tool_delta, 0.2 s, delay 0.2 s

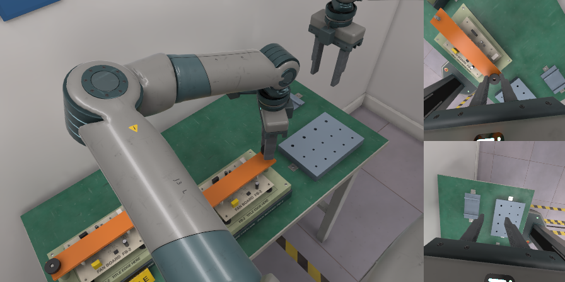R 271 617 730, 0 100 0, 61 0 -79, 60. L 91 667 517, -1 100 0, -6 0 100, 31. Base. Camera 819, -6 77 64, 100 7 0

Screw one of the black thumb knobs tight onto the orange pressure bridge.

R500500500 L499500505500500499491 B500500500
